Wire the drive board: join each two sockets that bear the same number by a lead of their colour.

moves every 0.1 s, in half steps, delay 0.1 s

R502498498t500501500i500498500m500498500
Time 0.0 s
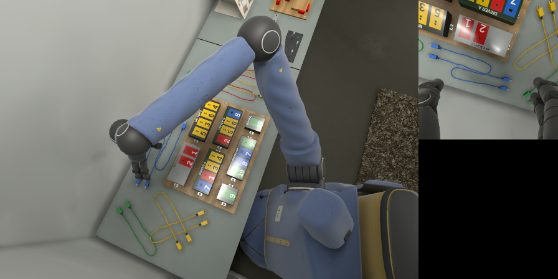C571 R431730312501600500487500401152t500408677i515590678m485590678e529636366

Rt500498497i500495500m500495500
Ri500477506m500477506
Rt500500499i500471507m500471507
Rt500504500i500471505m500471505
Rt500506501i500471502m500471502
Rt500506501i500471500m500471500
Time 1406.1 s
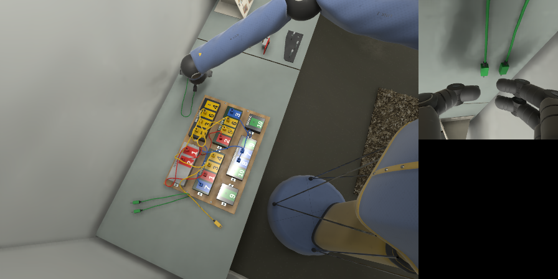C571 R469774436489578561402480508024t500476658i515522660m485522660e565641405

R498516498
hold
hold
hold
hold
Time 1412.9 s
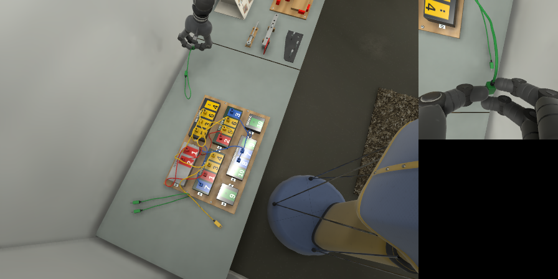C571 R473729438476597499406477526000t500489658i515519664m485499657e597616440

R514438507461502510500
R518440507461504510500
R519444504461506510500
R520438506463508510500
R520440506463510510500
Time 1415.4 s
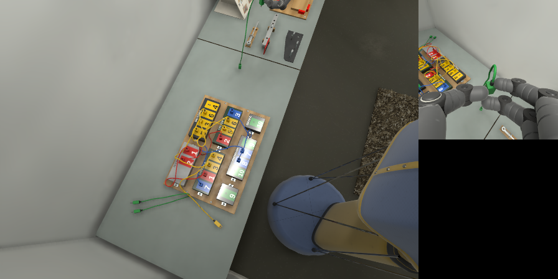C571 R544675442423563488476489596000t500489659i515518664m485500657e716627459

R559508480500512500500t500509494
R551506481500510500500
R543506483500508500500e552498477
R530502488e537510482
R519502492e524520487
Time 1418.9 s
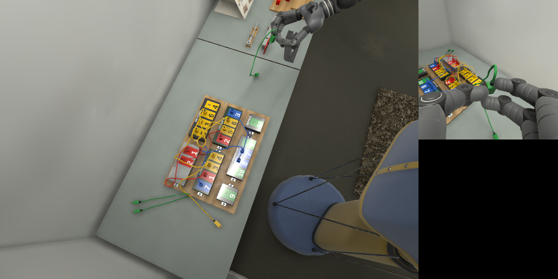C571 R554698417414543473469497595000t500489659i515518664m485500657e737653445

R471554430493484516500t500517488i500477487m500492495
R477550427499490504500t500514490i500479488m500494496
R480546424507496493500t500511493i500482491m500497498
R484546422512500487500t500510493i500483491m500498498
R489544418513500485500
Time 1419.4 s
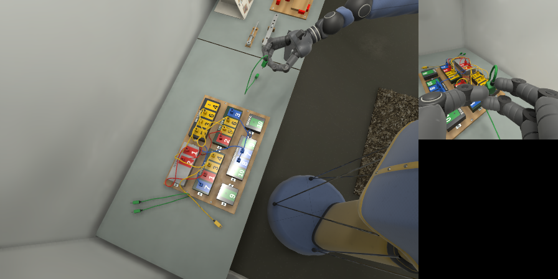C571 R548712399415539465460496592000t500489659i515518664m485499657e730670441

R493544418513500485500t500512492i500481490m500496497
R498542419513500485500t500514491i500480489m500495497
R498542419513500485500t500513491
R499540416513500485500t500514491
R499540414513500483500t500515489i500478488m500493495e450540494
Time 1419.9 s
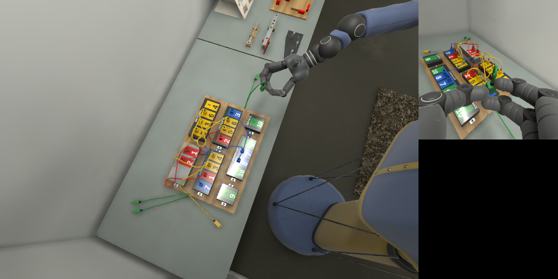C571 R547724378421553470459490591000t500489659i515519664m485500657e720682439

R499540416511502485500t500517488i500477487m500492495e449542490
R499540416508508490500t500519487i500475486m500491494
R503542414503516495500t500517488i500476487
R505540415500522498500t500518487i500476486
R505542415500522500500t500519487i500475486
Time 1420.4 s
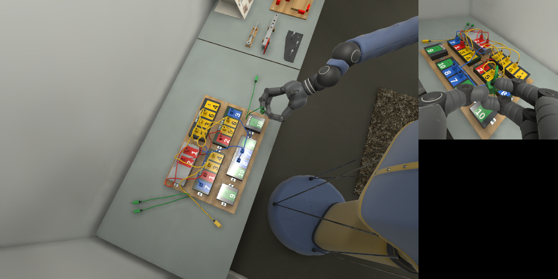C571 R547736357424561480465488593000t500489659i515519664m485499657e709698432

R500552420500522500500t500517488i500476487m500492495
R498560429500522500500t500519487i500475486m500491494
R494570440500524502500e534598365
R494578450502524502500
R495574466502518502500
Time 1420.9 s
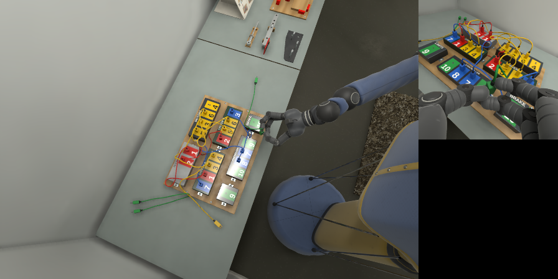C571 R547751340421561494484488598000t500490659i515519664m485499658e712723405

R494564479502514502500
R494550489t500517487i500476486m500492494
R494536493t500518487i500475486m500491494
R497518496t500517487m500492494
Rt500514490i500478488m500494496
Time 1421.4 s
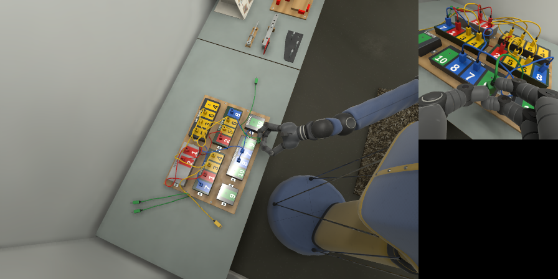C571 R546765336421561501492487599000t500490659i515519664m485499658e716734386

R500498498t500511493i500481490m500497498
Rt500509494i500483491m500498498
R498498498
R490500500500502500500m500498498
R482502502500504500500e483506495
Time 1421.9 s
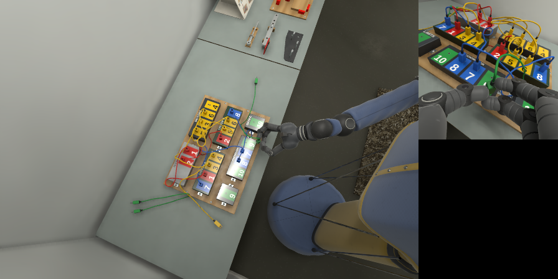C571 R545765336421561501492487599000t500489659i515519664m485500658e716734385

R476504503502508500500e477512486
R474504503502510500500e475516479
R471502500502510500500t500510493i500482491m500497498e476520472
R473502499502508500500t500509494i500483492e476520470
R473502499502508502500e478518472
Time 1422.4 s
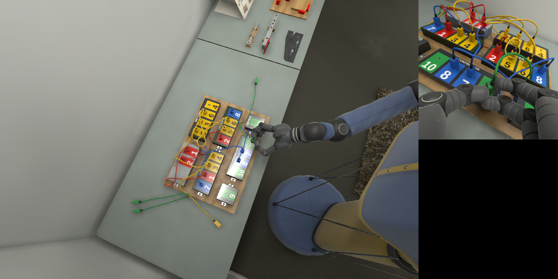C571 R539767337421561507499487599000t500489659i515518664m485500658e710738380

R475502499502508502500
R479500496
R483500495500502500500
hold
hold
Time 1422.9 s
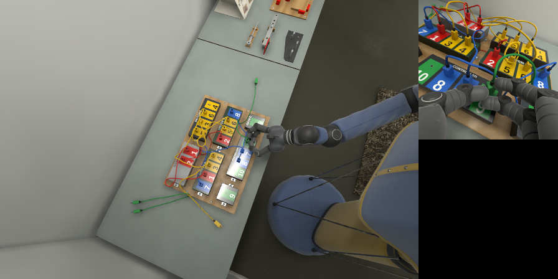C571 R533767337421561511503486599000t500489660i515518664m485500658e704742374

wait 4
R499500496
hold
hold
hold
R500500500
R500500500498500500500
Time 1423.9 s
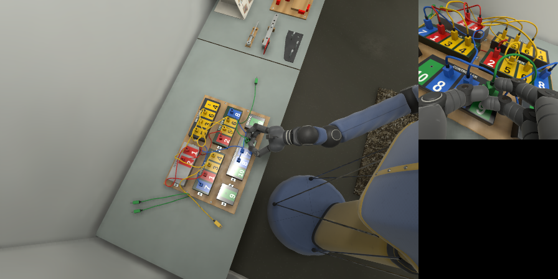C571 R533767337421561511503486599000t500489660i515518664m485500658e704742374

R500500500
hold
hold
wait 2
R498500498
hold
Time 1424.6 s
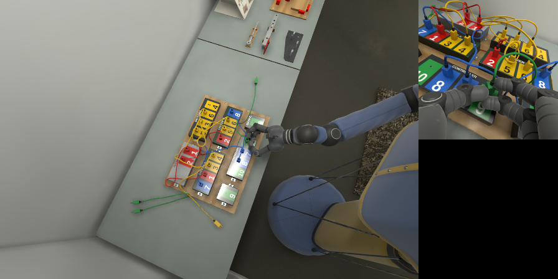C571 R533768337421561510503487599000t500489660i515518664m485500658e704742374

R498502498
R500502498
R500502498
R500502498
hold
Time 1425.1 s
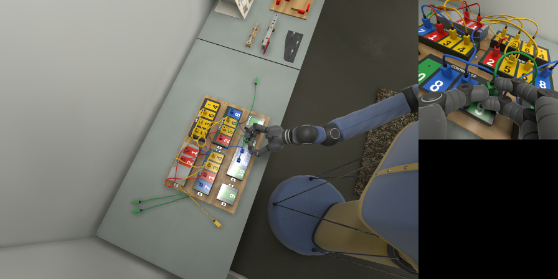C571 R532769338421561510503487599000t500489660i515518664m485500658e704742374

R499500496
Rt500512492i500482490m500496497
Rt500510493i500484491m500498498
Rt500510494
hold
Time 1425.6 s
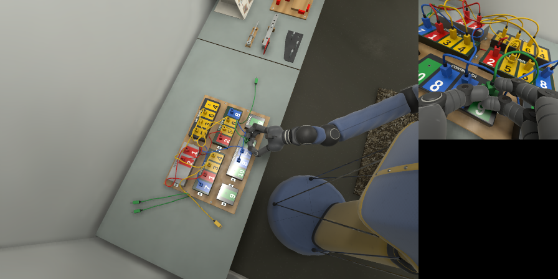C571 R532769337421561510503487599000t500489659i515518664m485500658e704742374

R500500498
R500502498
hold
R502502498t500512492i500482490m500496497
Rt500513491i500480489m500495497
Rt500515490i500479488m500493496
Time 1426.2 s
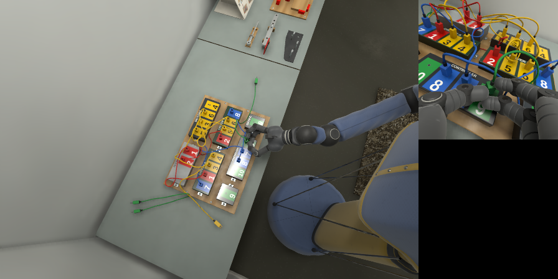C571 R532770337421561510503487599000t500489659i515518664m485500657e704742374

Rt500517488i500477487m500492495
Rt500518487i500476486m500491494
Rt500519486i500475485m500490493
R500502498
R500504498
R500506498
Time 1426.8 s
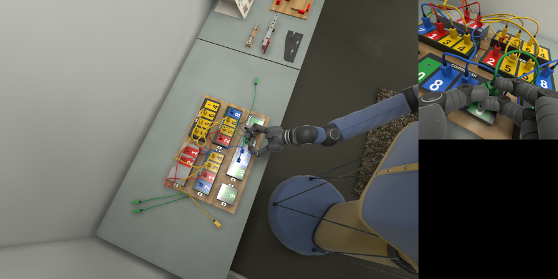C571 R532770337421560510503487599000t500489659i515519664m485499657e704742374

hold
hold
hold
hold
R500502498
R500504498
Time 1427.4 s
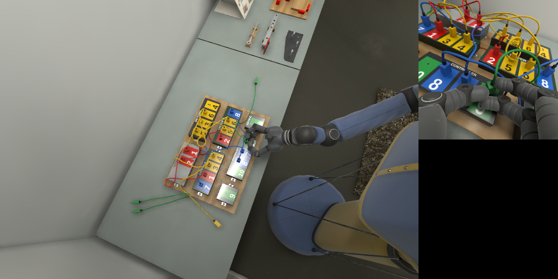C571 R532771337421560510503487599000t500489659i515519664m485499657e704742374

hold
R500504498
hold
R500504498
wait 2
R500504498504502497500
R499506496507504493500
R499506496506506491500
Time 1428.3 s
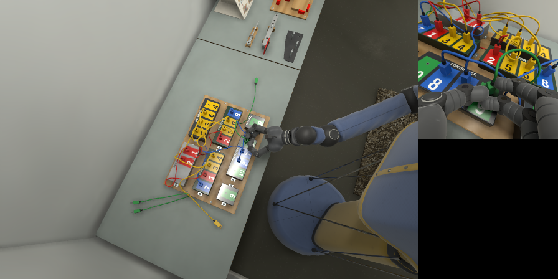C571 R532771337421561511503486599000t500490659i515519664m485499657e704742373

R500506498506506489500
R500506498506506489500
R502508498506506491500
R502508500505504493500
hold
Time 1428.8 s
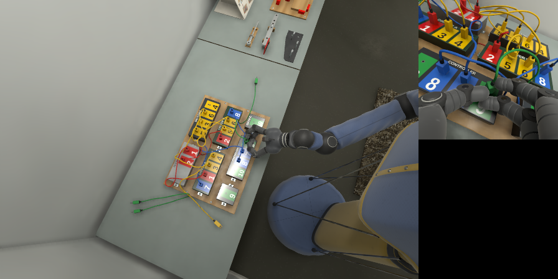C571 R532771337426565517506481598000t500490659i515519664m485498657e698745368

hold
R502508500
R502510500
R502512500
hold
R502512500
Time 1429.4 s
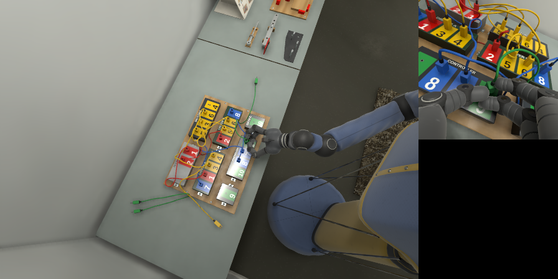C571 R532771337427566518507480598000t500490658i515519664m485498657e697746367

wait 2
R500512500
R500514500
R502516500
hold
R502510500
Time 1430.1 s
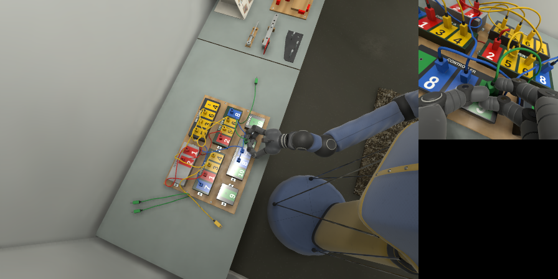C571 R532772337427566519507480598000t500490658i515519664m485498657e697746367

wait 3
R500512500
R500514500
hold
R500516500
hold
R500514500
hold
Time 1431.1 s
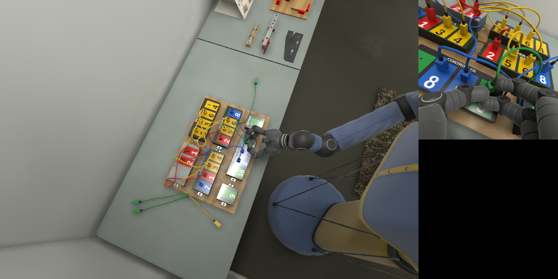C571 R532772337427566519507480598000t500490658i515519664m485498657e698746367

hold
R500512500e500498510
R500510500
R500508500
R500504500
R500502500
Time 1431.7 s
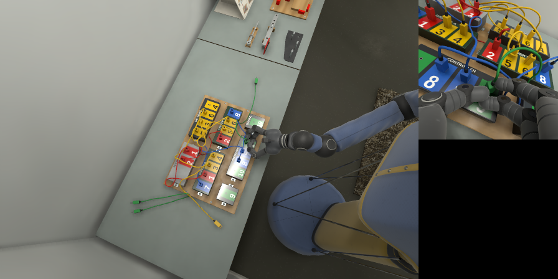C571 R532772337427566519507480598000t500490658i515519664m485498657e697746368

R500500500
R500498500
R500496500
R500494500
R500492500
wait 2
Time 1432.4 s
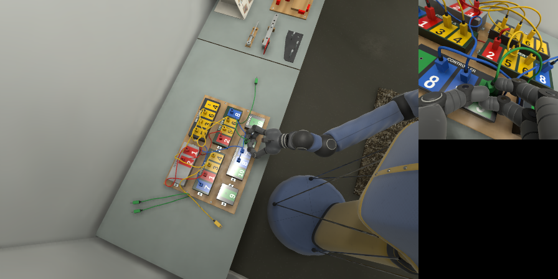C571 R532772337428567518507480598000t500490658i515519665m485498657e697746367

hold
hold
R500494500
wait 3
R500498498
R500500498
R500502500
R500504500t500517489i500476486m500493495
R500506500t500517488i500475485
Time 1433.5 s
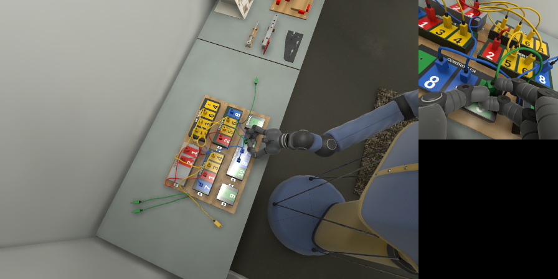C571 R532772337428567519507480598000t500490658i515519665m485498657e697746367

Rt500518488m500492494
hold
hold
R500504500
R500502500
R500500500
R500498500
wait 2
Rt500515489i500477486m500495495
Rt500503496i500488491m500507500
Rt500489502i500501495m500521503
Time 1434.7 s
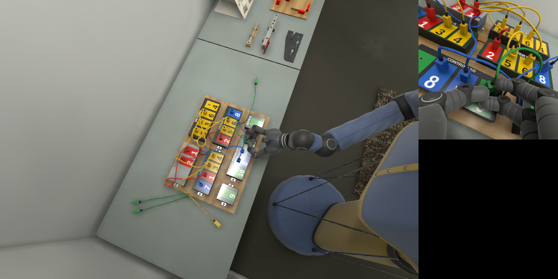C571 R532772337428567518507480598000t500490658i515519665m485499657e697746367

R500498498t500485501i500505496
Rt500484501i500507496m500520503
Rt500491500i500507499
Rt500497500i500503500
hold
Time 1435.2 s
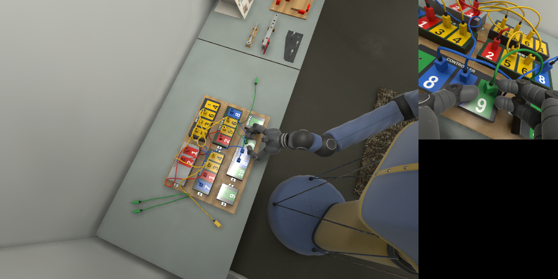C571 R532772338428567519507480598027t500474659i515524659m485522660e697746367

Rt500501500
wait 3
R513490502
R526480505
R536468507e529488521
R540460508e531486522
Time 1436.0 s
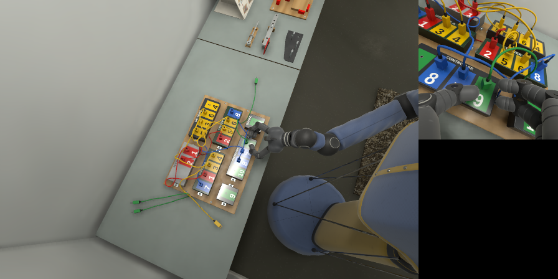C571 R536770339428567519507480598027t500474659i515525660m485524660e699745368

R545456511e533484522
R545456511e537484519
R543458510e534486518
R538462508e529488514
R523476503e518492509
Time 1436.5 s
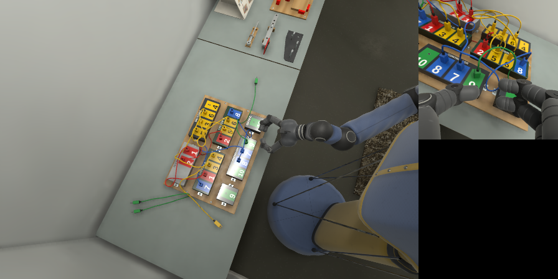C571 R547759342428567518507480598027t500474659i515525660m485524660e707742373

hold
hold
hold
R507472507500498500500
R516450517
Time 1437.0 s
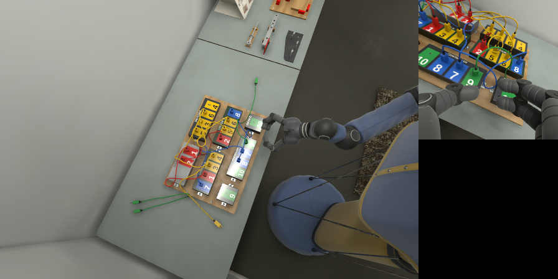C571 R549757343428567518507480598027t500474659i515525660m485524660e709741374

R513448524500494500500
R507460523502492498500e513454593
R505466524502492498500e508438617
R504468522500492498500e505426625
R506470519500492498500e503418626
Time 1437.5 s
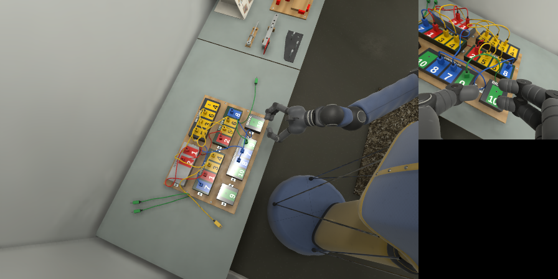C571 R551746350428567515501479598027t500474659i515525660m485524660e711733390

R508470519500492498500e493412626
R507472523498490500500e483404628
R506478531498488498500e481404618
R505484536499486496500e484412601
R506484538499486496500
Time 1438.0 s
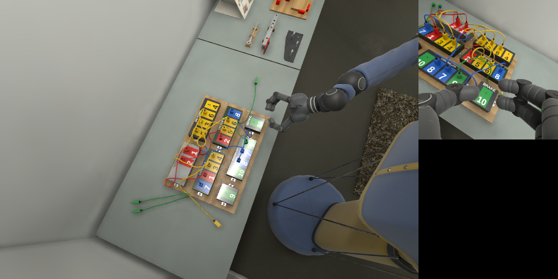C571 R552739358427568510494479598027t500474659i515525660m485524660e707713419

R504482538497486496500e496434562
R499476557498480498500e512424561
R498470588500472498500e529398570
R497468613500466498500
R494470620498466498500
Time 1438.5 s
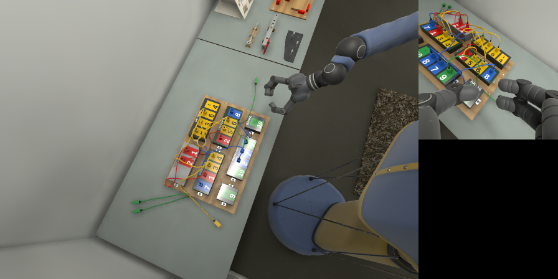C571 R552734375427569497476480595027t500474659i515525660m485524660e708694435

R492470620498468502500
R493470614499470504500
R494474601499476504500
R494478583500484502500
R496486552500492502500
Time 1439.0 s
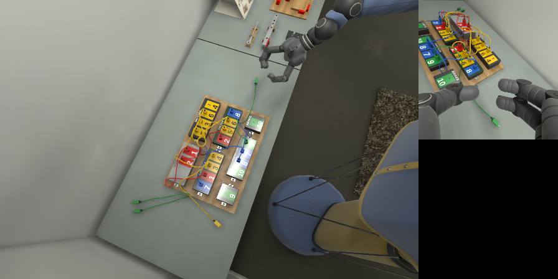C571 R549727404429567477453480586027t500474659i515525660m485524660e716673445

R498492521
hold
hold
hold
R502498498
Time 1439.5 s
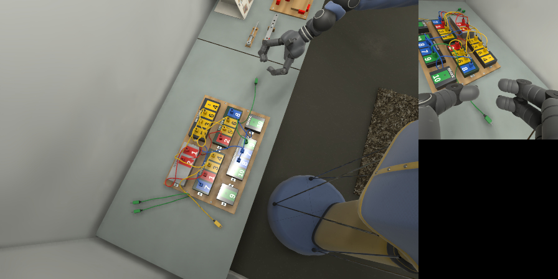C571 R549726409430567476452480585027t500474659i515525660m485524660e717671446

R504498499 B500500501
R507496503 B500501502
R511496504 B500502504
R513498505500502500500 B501502505
R516498507 B501503506
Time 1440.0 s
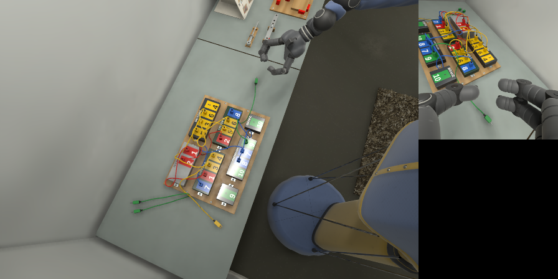C571 R549726409430567475451480585027t500474659i515525660m485524660e717669446

R520498510500504500500 B501503507
R523498514 B501504508
R528496515502504500500 B501504509
R530496518502504500500 B501505510
R532498518500506500500 B502505512
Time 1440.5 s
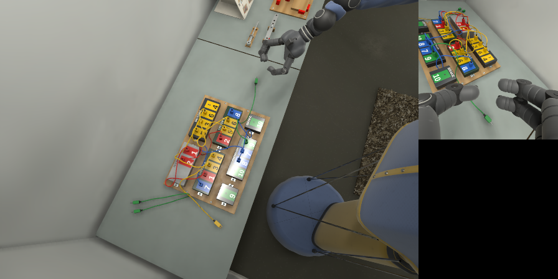C571 R550726409430567476452480585027t500474659i515525660m485524660e717665447

R535498519 B502506513
R537498523500506500500 B502506513
R542498524500506500500 B502507514
R544496528500506500500 B502507516
R547496529500506500500 B502508517
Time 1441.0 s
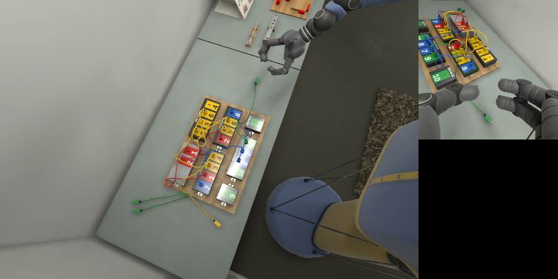C571 R550726409430567476452480585027t500474659i515525660m485524660e717656447

R549498529500506500500 B502508517
R551498530500508500500 B502508518
R554498534500508500500 B502509519
R556498535500508502500 B502509520
R556498534500508502500 B503509520
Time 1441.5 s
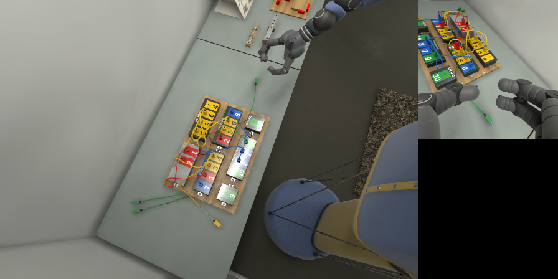C571 R550726409430567476452480585027t500474659i515525660m485524660e714641448

R560496535500508500500 B503510521
R561498537500508500500 B503510521
R563498538500508500500 B502510522
R565496540500508500500 B502510523
R565498540500510500500 B503511523
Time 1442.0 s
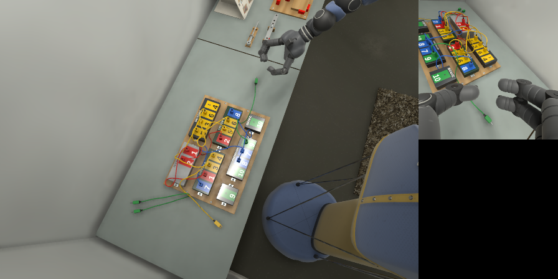C571 R550726409430567476452480585027t500474659i515525660m485524660e706618448

R566498542500510500500 B503511523
R565498540500510500500 B503511523
R566498542500508500500 B503511523
R570498543500510502500 B503511524
R568498543500510502500 B503511524
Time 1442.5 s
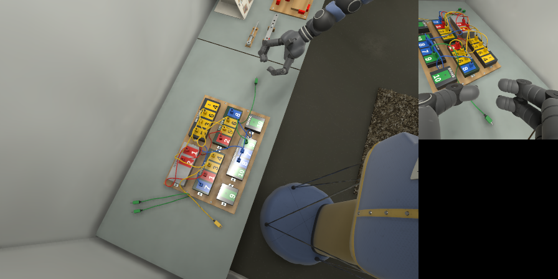C571 R549726409430567476452480585027t500474659i515525660m485524660e690594445

R570498541500510500500 B503511524
R570498543502510500500 B503511524
R568498541502508500500 B503511524
R568496541500508500500 B503511524
R566498542500510500500 B502511523
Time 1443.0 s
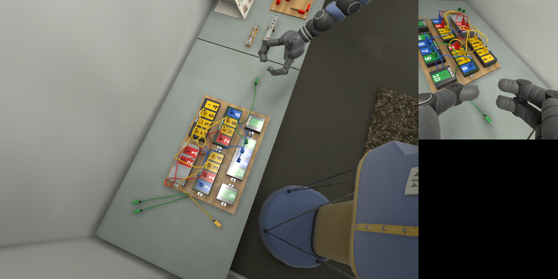C571 R549726409430567476452480585027t500474659i515525660m485524660e672577440

R565498540500510500500 B502511523
R568498541500510500500 B503511523
R565496540500510500500 B503510523
R563498540500508500500 B503510522
R561498539500508500500 B503510522
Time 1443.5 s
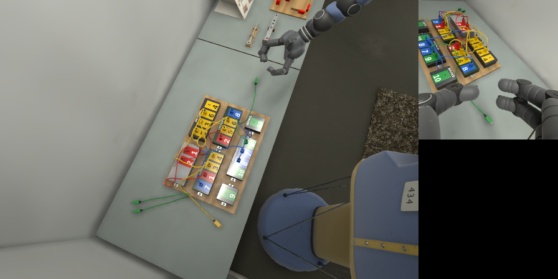C571 R550726409430567476452480585027t500474659i515525660m485524660e655567433

R561498537500508502500 B503510521
R559498537500508502500 B502509521
R558498535500508500500 B502509520
R556498534500508500500 B502509519
R553498532500508500500 B502509518
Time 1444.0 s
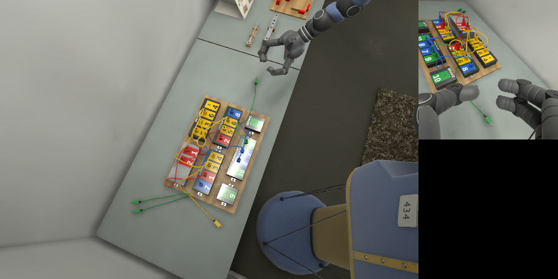C571 R550726409430567476452480585027t500474659i515525660m485524660e640561427

R551498530500508500500 B502508518
R549496529500508500500 B502508517
R547498529500506500500 B502507516
R544498528502506500500e498502500 B502507515
R542498524502506500500 B502507515
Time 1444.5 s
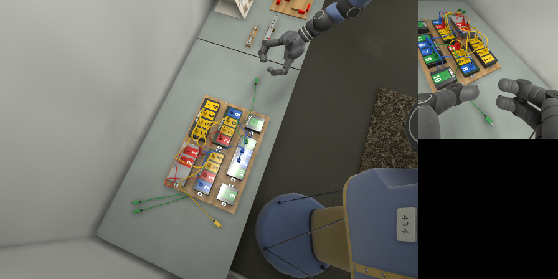C571 R550726409430567476452480585027t500474659i515525660m485524660e629559422

R537498521500506502500 B502506514
R535496519 B502505512
R533498520500504500500 B501505511
R530498518500504500500 B501505510
R528498515500504500500 B501504509
